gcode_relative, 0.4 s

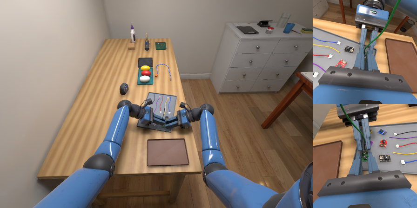R 597 -168 22, 15 84 -51, 98 -18 0, 21. L 607 -140 42, -15 -83 -53, -98 18 0, 11. Camera 110 -15 707, 69 -13 -72, -18 -98 0

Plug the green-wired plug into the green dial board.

T1 G91 G1 X0.0 Y0.0 Z0.0 A0.0 B0.0 C0.0 S0.0
T2 G91 G1 X-0.5 Y0.0 Z-3.5 A-0.1 B-0.5 C0.0 S6.7
